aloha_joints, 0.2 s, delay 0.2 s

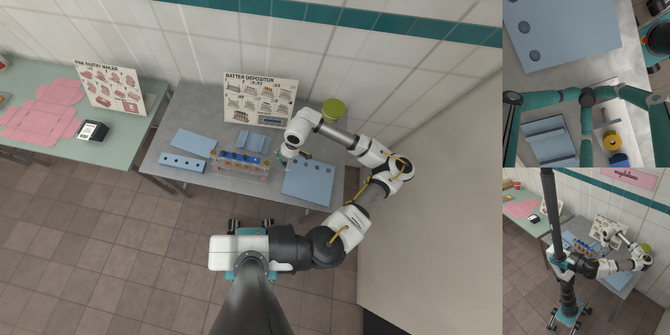R joints 81 54 -79 117 -93 96 125, 407 -171 195, -1 0 -100, -46 89 0, 16, tips 0 -14 198, 13 9 199, -12 7 199. Torso joints 445. Base. Head 0 69. Camera 36 -10 1094, 36 0 -93, 0 -100 -1
[1.422, 0.939, -1.372, 2.041, -1.620, 1.683, 2.179, 0.09, 0.000, -0.014, 0.198, 0.013, 0.009, 0.199, -0.012, 0.007, 0.199, 0.445, 0.000, 0.000, 0.000, 0.000, 1.198]

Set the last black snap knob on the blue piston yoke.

[1.478, 0.616, -1.366, 1.899, -1.599, 1.739, 2.360, 0.01, 0.000, 0.001, 0.193, -0.009, -0.003, 0.190, 0.009, -0.005, 0.190, 0.445, 0.000, 0.000, 0.000, 0.000, 1.197]
